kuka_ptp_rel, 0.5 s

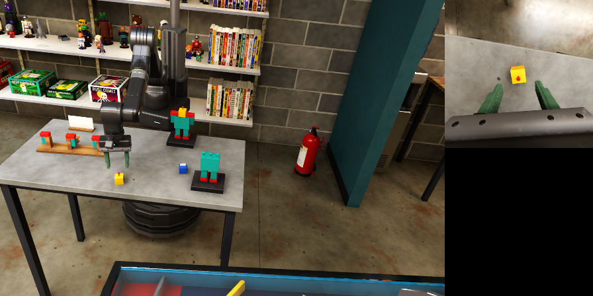R joints -21 58 52 0 70 -7, 703 171 84, 0 0 -100, 47 -88 0, 58. Torso joints 490. Base. Camera 1576 818 852, -81 -22 -54, -31 95 8

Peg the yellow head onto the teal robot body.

PTP_REL {A1 -0.03, A2 0.42, A3 -0.03, A4 -0.01, A5 -0.35, A6 -0.22}
